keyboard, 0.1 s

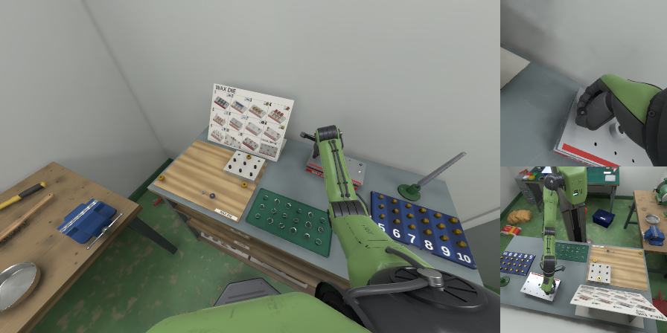R 319 581 563, -1 100 1, 56 -1 83, 15, tips 15 31 124, 25 61 125, 6 62 125, -10 43 56. Base. Camera 648, 0 77 64, 100 0 0

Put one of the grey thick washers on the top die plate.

> x14 thumb 0 -5 1 index 1 4 2 middle 0 1 1
